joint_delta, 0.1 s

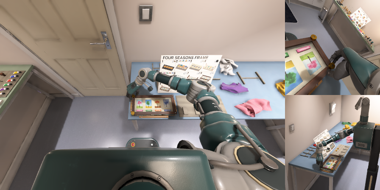R joints 56 20 -83 75 96 -62 -75, 461 66 832, 1 0 -100, -47 89 0, 28, tips 16 25 124, 24 68 125, 7 69 125, -10 40 65, -22 39 58. Torso joints 793. Base. Head 0 62. Camera 118 -3 1495, 47 0 -88, 0 -100 0

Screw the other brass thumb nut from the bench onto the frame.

R536409476363551335241501t499499501i500499500m500500500r500500500l500500501 T499 B500500500
